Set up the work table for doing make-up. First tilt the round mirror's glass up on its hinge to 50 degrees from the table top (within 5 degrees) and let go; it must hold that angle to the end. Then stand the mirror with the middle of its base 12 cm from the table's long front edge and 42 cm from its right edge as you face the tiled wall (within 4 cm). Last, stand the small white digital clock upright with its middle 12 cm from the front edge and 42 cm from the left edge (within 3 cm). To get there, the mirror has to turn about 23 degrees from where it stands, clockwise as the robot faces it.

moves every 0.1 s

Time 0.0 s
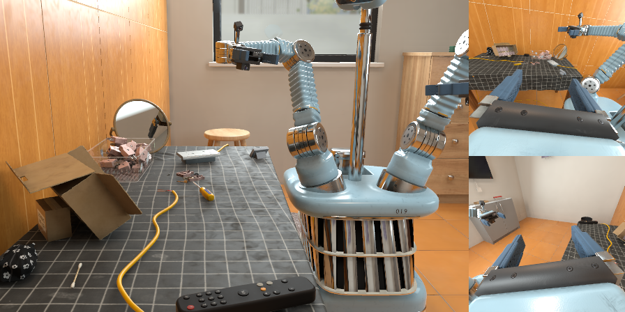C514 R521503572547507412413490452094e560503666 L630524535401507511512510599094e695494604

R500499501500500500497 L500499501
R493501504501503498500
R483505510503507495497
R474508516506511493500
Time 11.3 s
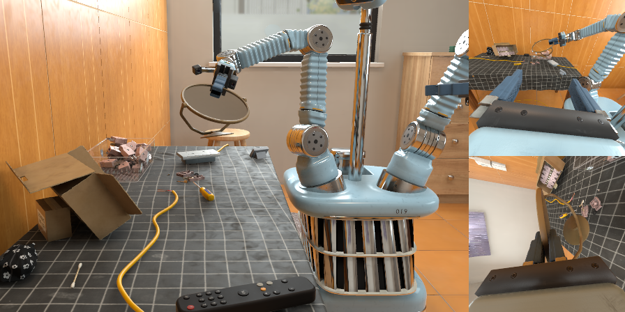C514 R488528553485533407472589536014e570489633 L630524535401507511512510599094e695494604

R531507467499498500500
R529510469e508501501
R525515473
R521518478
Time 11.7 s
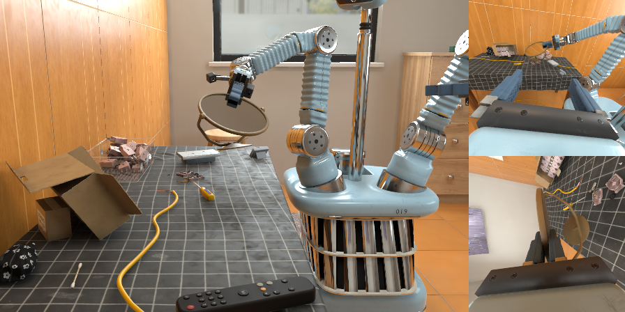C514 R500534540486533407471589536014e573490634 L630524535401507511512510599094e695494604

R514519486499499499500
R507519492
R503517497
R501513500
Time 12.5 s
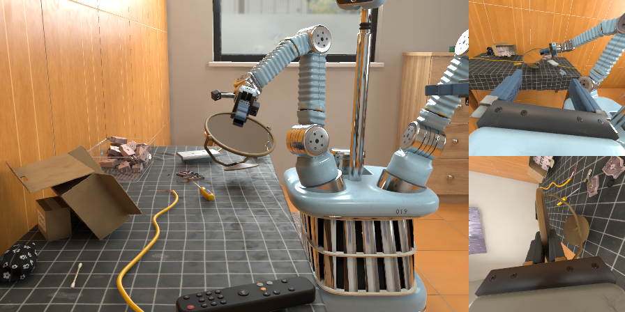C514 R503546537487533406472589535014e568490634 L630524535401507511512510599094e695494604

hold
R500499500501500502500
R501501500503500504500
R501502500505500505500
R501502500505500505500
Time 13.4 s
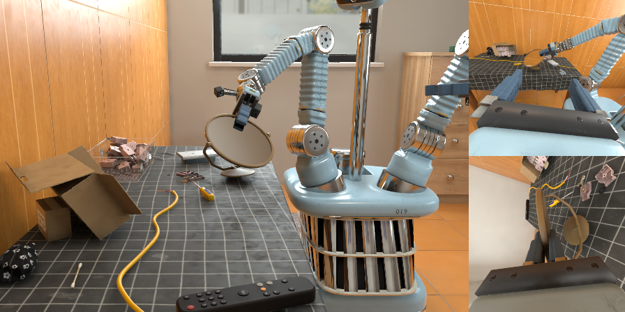C514 R503549536482543412462580547014e570490633 L630524535401507511512510599094e695494604

R501503500502499503500
R500504501
R500505501
R500505500500500500531
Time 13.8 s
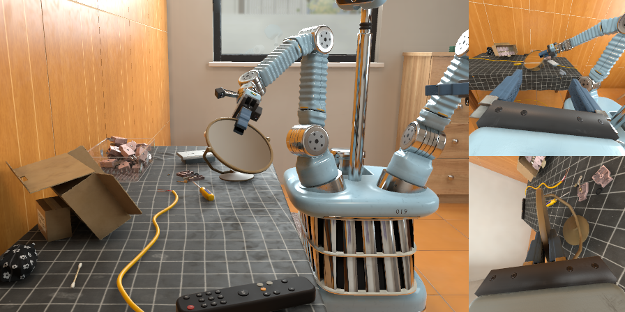C514 R503551536482545412460578548014e569489632 L630524535401507511512510599094e695494604

hold
R500500501
hold
hold
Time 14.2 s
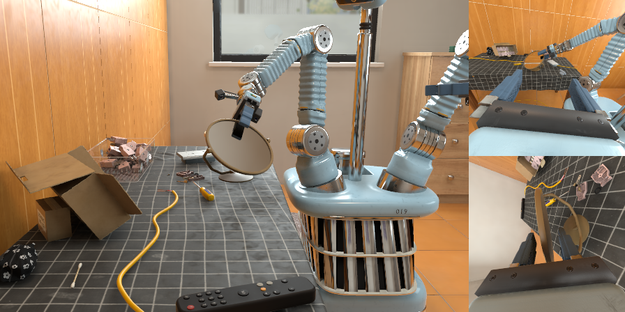C514 R503552536482545413460578548045e569489632 L630524535401507511512510599094e695494604

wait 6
R500499501
hold
hold
R500499500
R500498502
R502493511501499501500e513501501
R505488522501497502500e523503504
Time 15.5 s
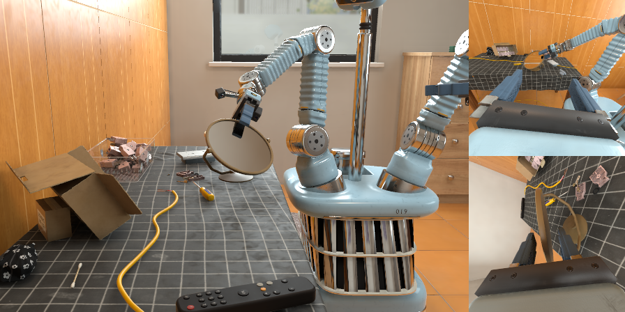C514 R504551539482546413459577549045e571490632 L630524535401507511512510599094e695494604

R508485533502494504500e527505508
R509487538503491505500e525505509
R508492531504488507500
R506498521504486508500
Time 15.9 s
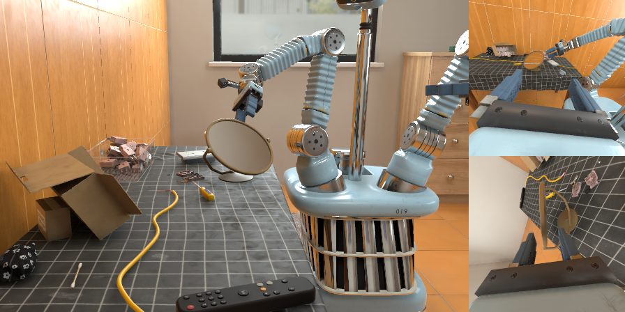C514 R507547551489547413448572546045e580491636 L631524535401507511512510599094e695494604

R505501516505485509500
R505503516505484510500
R505504516505484510500
R505504517505484509506 L500498501
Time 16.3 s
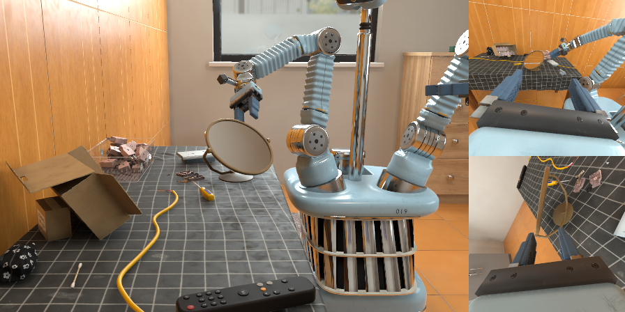C514 R509549558502553416427559535045e578491637 L630524535401507511512510599094e695494604

R505504517505485509500
R505504517505485510510
R505505517505485510500
R504505517505484509505
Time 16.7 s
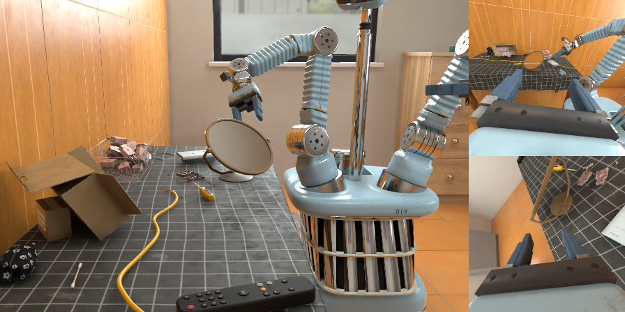C514 R511551566512560421413545521063e575491639 L631524535401507511512510599094e695494604

R504505516505485509500
R504504516505485509505
R504504517505485509500
R504505518505484510506
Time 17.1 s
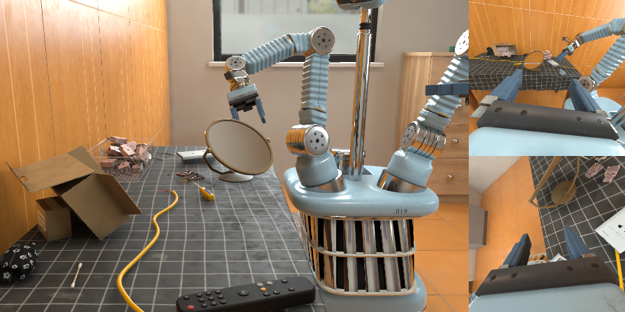C514 R513553571519567428406534506068e573491640 L631524535401507511512510599094e695494604

R504505518505485510500
R504504518505485510505
R504504517505485509500
R504504517505485509506
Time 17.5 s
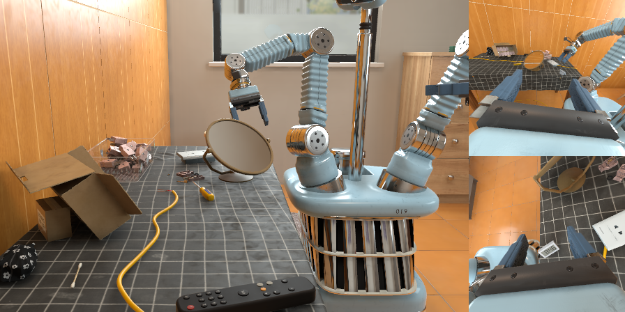C514 R515556580524576439403518484085e573492642 L631524535401507511512510599094e695494604

R503504517505485509500
R503504518505485510503
R503505518505485510500
R503505518506485509500
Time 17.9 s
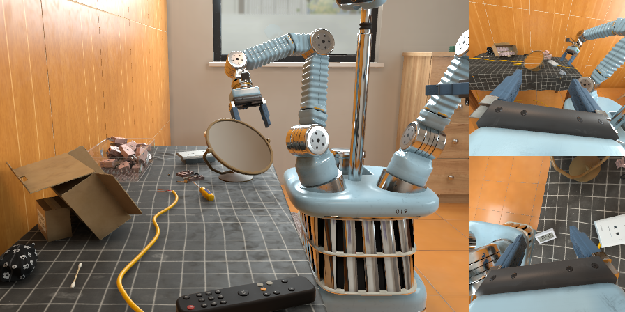C514 R516558586525582449406508466088e574493645 L631524535401507511512510599094e695494604

R503504517505485509500
R502504516505486509500
R501502511503491505500
hold
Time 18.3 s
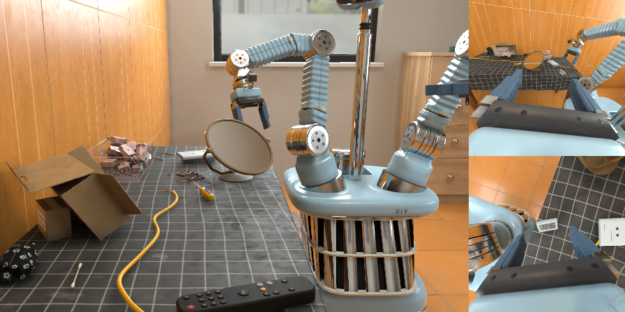C514 R517560592524588459414500449088e575494647 L631524535401507511512510599094e695494604

R500499501
hold
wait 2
R503509496500501501497
R505520490500501501495
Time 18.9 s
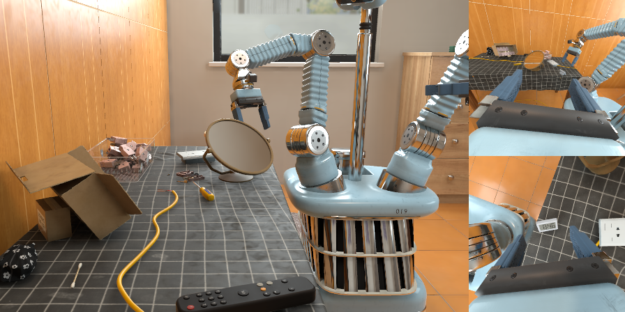C514 R517560592524588459414500450088e575494647 L631524535401507511512510599094e695494604

R507528486500501500500
R508531485
R507528487500501500500
R506522490500501500495
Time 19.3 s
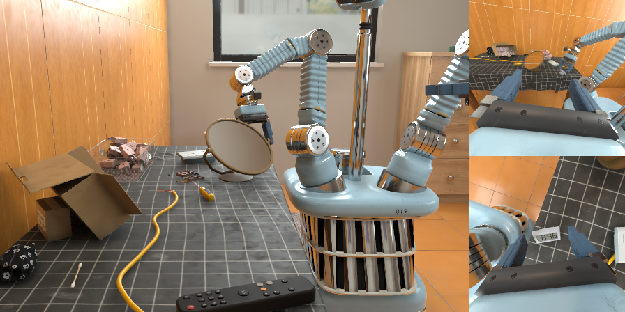C514 R520573586523588459413500450083e571493645 L631524535401507511512510599094e695494604

R504514494
R503508497499500500460
R501503498500500500460
R500501499500500500460
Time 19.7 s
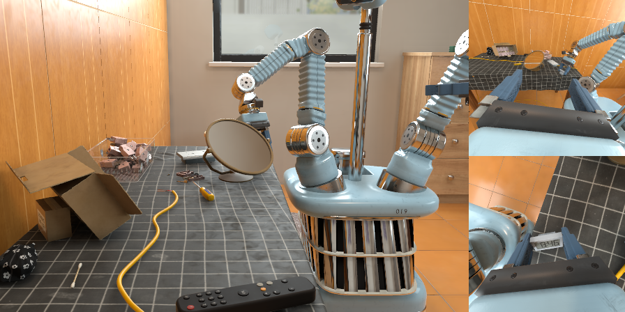C514 R521579583523588459413500451056e569492644 L631524535401507511512510599094e695494604

R500499500500500501490
R500499501500500501490
R500499501500500500490
hold
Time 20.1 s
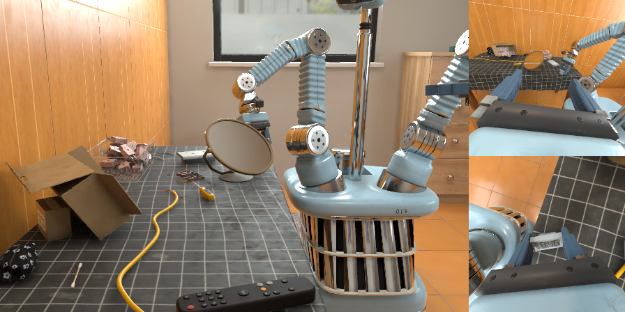C514 R521579583523588459413500451056e570492644 L631524535401507511512510599094e695494604

hold
hold
R500486499
R499472496
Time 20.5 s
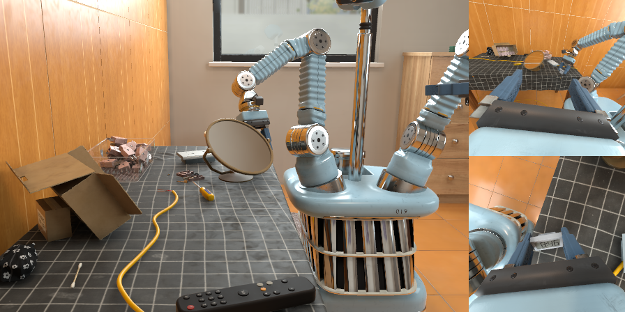C514 R521576583523588459413500451056e570492644 L630524535401507511512510599094e695494604

R498460487500502500500
R496454477499504500500
R495452471499504500500
R494453469499504499500
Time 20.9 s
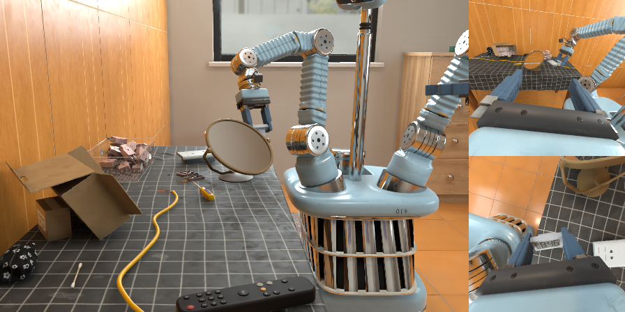C514 R520557573520589458411500455056e573492643 L631524535401507511512510599094e695494604

R494454468499504499500
R494454466499504500500
R493457463499505500500
R492461460499505500500
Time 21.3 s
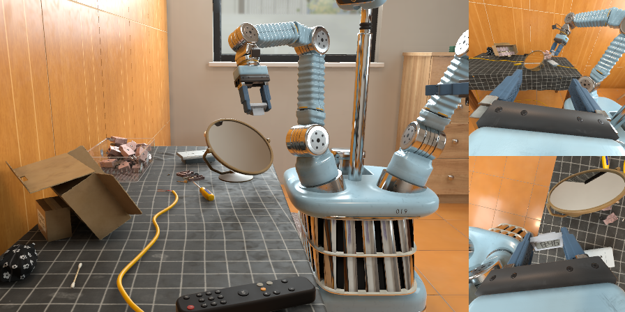C514 R517539558518589457408500461056e567490637 L631524535401507511512510599094e695494604

R491465456499505500500
R491469452499506500500
R490475449499508500500
R489481448499509500500
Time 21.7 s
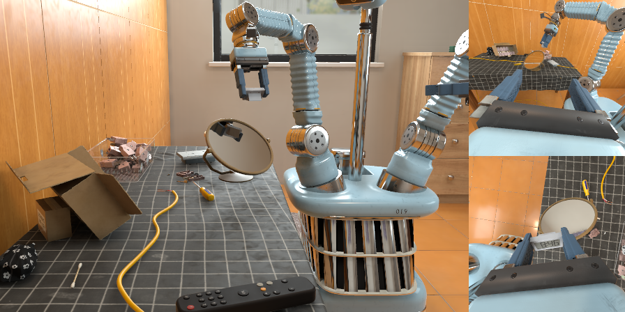C514 R513529541514589456405500469056e556489626 L631524535401507511512510599094e695494604

R488487446499509500500
R488491444498509500500
R488496445498509500500
R488499444498509500500
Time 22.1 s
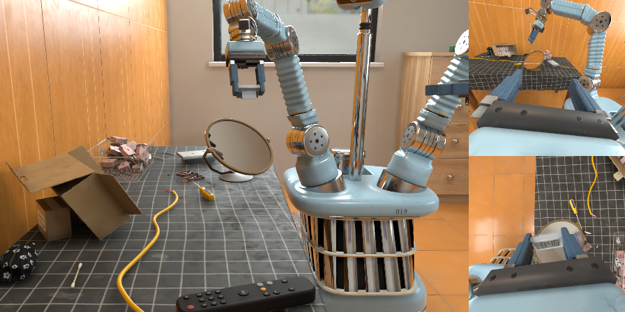C514 R508525515508589455402500483056e539492614 L630524535401507511512510599094e695494604

R488504445499509500500
R489509445499509500500
R490516447499510500500
R491523450499510500500
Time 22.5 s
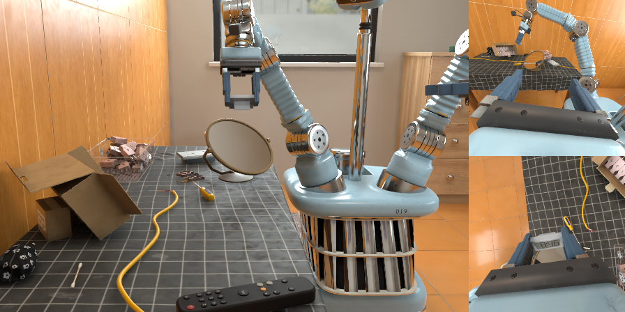C514 R503530493503589454400501496056e521503596 L630524535401507511512510599094e695494604

R493531455499506501500e485525462
R494538460499503501500e488523468
R495543467e493518476
R498547472e496514482
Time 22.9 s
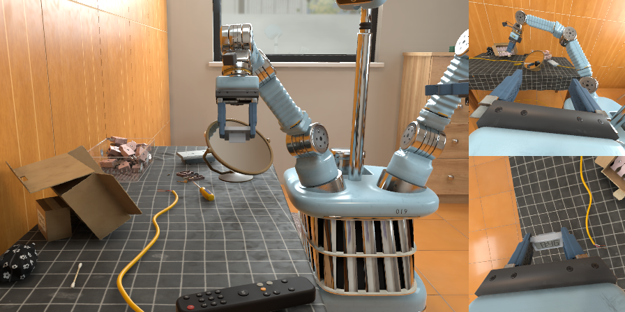C514 R501547477500589454400500500056e516512582 L630524535401507511512510599094e695494605

R500549479e496511487
R500548484e497510490
R500539489e498508492
R500527493e498506494
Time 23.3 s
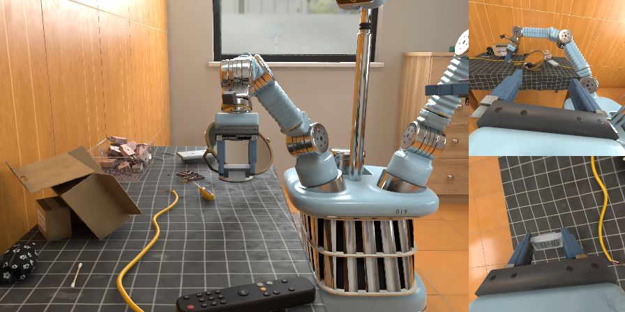C514 R500566471500588453400500500056e515516577 L630524535401507511512510599094e695494605

R501513497e499503497
R501504500
hold
hold
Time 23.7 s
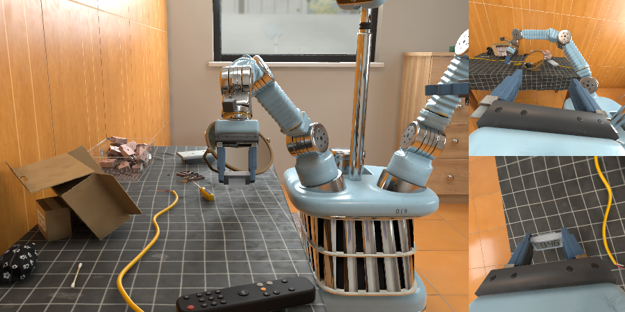C514 R501568470500588453400500500056e515517577 L630524535401507511512510599094e695494605

R500506501
R500513501
R500518501
R500517501
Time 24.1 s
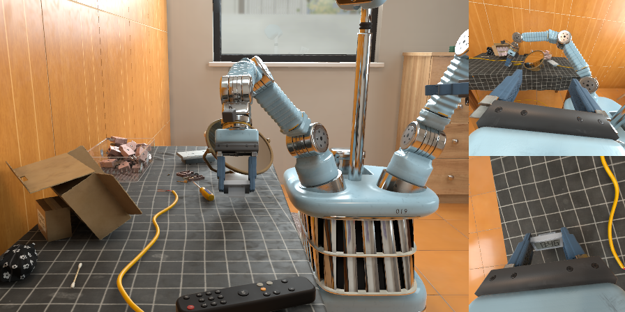C514 R501573470500588453400500500056e514517577 L630524535401507511512510599094e695494604

R501514501
R501510501
R500506501
R500503501500500500512
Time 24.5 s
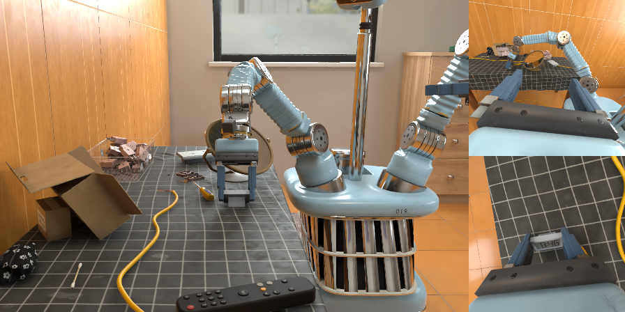C514 R500579470500588453400500500056e513518576 L630524535401507511512510599094e695494604

R501501500e504499498
Re505498498
hold
R500498501
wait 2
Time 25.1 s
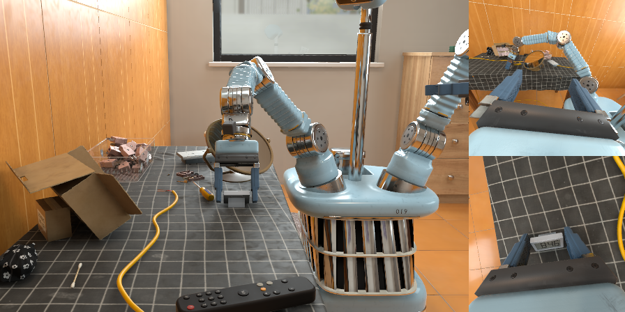C514 R501579470500588453400500500068e515518576 L630524535401507511512510599094e695494605

hold
R500489503
R500479505500500500505
R501467507
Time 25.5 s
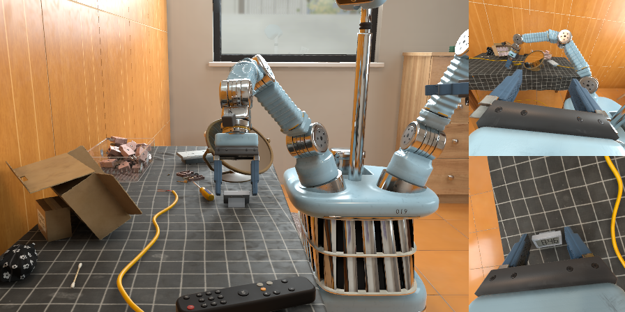C514 R500574471500588453400500500073e515516577 L630524535401507511512510599094e695494604

R501461508500500500515
R501457508
R500459508500500500510
R501466507
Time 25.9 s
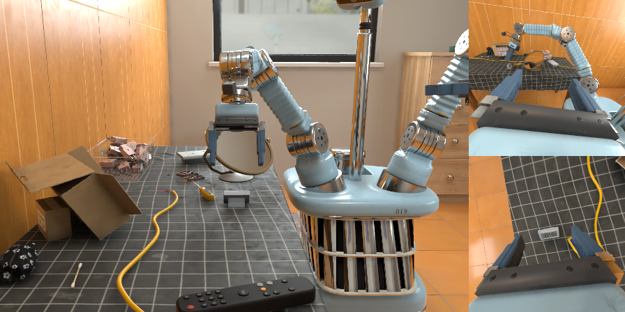C514 R501558474500588453400500500094e518512580 L630524535401507511512510599094e695494604

R500475505
R500486503
hold
hold
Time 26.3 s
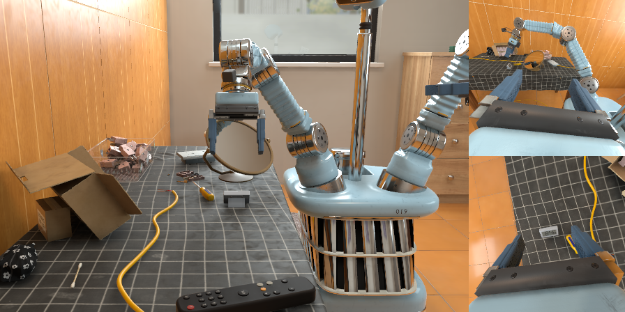C514 R501553475500588453400500500094e519511580 L630524535401507511512510599094e695494604

hold
hold
hold
hold
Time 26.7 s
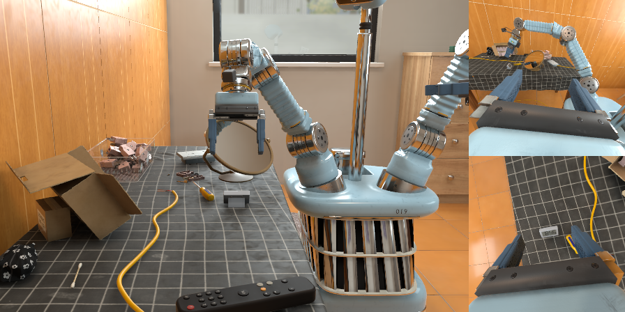C514 R501553475500588453400500500094e519511580 L630524535401507511512510599094e695494604

hold
hold
hold
hold
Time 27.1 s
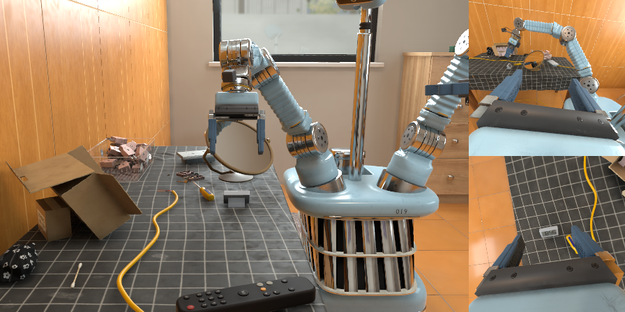C514 R501553475500588453400500500094e519511580 L630524535401507511512510599094e695494604

done
